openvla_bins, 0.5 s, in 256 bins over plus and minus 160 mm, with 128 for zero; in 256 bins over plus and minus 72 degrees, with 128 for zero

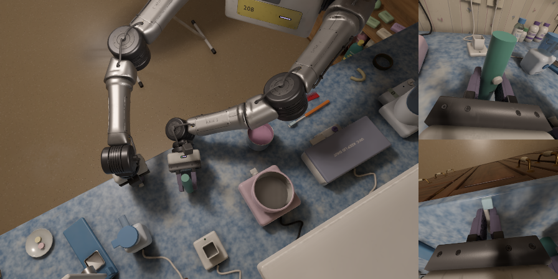R -231 119 863, 2 38 92, 88 -44 16, 11. L -63 140 799, 15 97 -21, -99 14 -4, 28. Base. Camera 851, -2 -38 -92

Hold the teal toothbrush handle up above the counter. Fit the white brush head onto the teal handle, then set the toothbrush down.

134 114 94 130 150 141 19 128 121 115 128 129 131 0 128 128 128
